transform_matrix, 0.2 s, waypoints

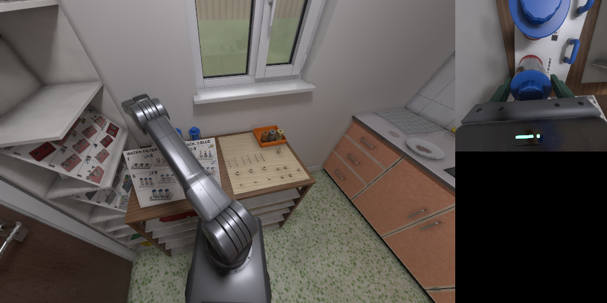R 653 459 141, -1 0 -100, -96 -28 1, 81. Base. Camera -87 5 777, 69 1 -72, 2 -100 0
matrix: 0.281 -0.960 -0.005 0.653 -0.960 -0.281 -0.002 0.459 0.000 0.005 -1.000 0.141; gripper: 0.081
base: 0.000 0.000 0.000

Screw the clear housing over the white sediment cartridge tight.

matrix: 0.686 -0.728 -0.005 0.653 -0.728 -0.686 -0.005 0.459 0.000 0.007 -1.000 0.141
